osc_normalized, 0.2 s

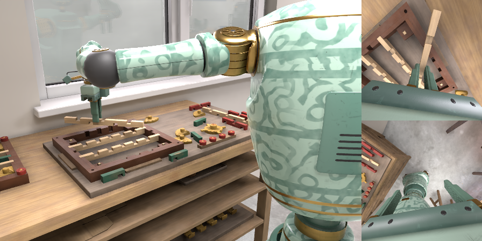R 346 -168 303, 0 -1 -100, 0 -100 1, 110. L 299 658 100, 0 1 -100, 99 -13 0, 13. Base. Camera -698 349 438, 94 2 -33, 2 -100 -1

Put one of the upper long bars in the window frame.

[0.000, 0.000, 0.000, 0.000, 0.000, 0.000, -1.00, -0.224, -0.077, -0.003, -0.006, -0.013, -0.530, 1.00, 0.000, 0.000, 0.000]
